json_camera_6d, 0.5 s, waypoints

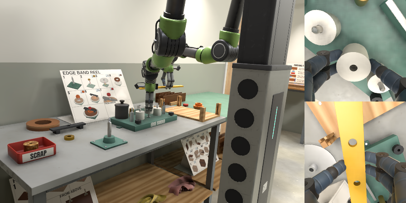R 89 -94 1527, -5 98 19, 45 20 -87, 23, tips 0 -21 144, 12 20 146, -12 20 146. L -17 31 1346, -6 98 19, 2 -19 98, 36, tips 0 26 144, 12 -27 146, -12 -27 146. Base. Camera 380, 5 -98 -19
{"right": {"position": [0.089, -0.094, 1.527], "rotation": [0.894, -0.041, 0.447, 0.446, 0.195, -0.874], "gripper": 0.023, "thumb": [0.000, -0.021, 0.144], "index": [0.012, 0.020, 0.146], "middle": [-0.012, 0.020, 0.146]}, "left": {"position": [-0.017, 0.031, 1.346], "rotation": [-0.998, -0.058, 0.007, 0.018, -0.194, 0.981], "gripper": 0.036, "thumb": [0.000, 0.026, 0.144], "index": [0.012, -0.027, 0.146], "middle": [-0.012, -0.027, 0.146]}, "base": [0.000, 0.000, 0.000]}

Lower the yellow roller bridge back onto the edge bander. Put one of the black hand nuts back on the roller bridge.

{"right": {"position": [0.089, -0.095, 1.527], "rotation": [0.894, -0.040, 0.447, 0.446, 0.195, -0.874], "gripper": 0.008, "thumb": [0.000, 0.007, 0.132], "index": [0.012, -0.005, 0.135], "middle": [-0.012, -0.008, 0.132]}, "left": {"position": [-0.018, 0.055, 1.351], "rotation": [-0.998, -0.058, 0.007, 0.019, -0.195, 0.981], "gripper": 0.022, "thumb": [0.000, -0.004, 0.132], "index": [0.012, 0.000, 0.136], "middle": [-0.012, 0.001, 0.135]}, "base": [0.000, 0.000, 0.000]}
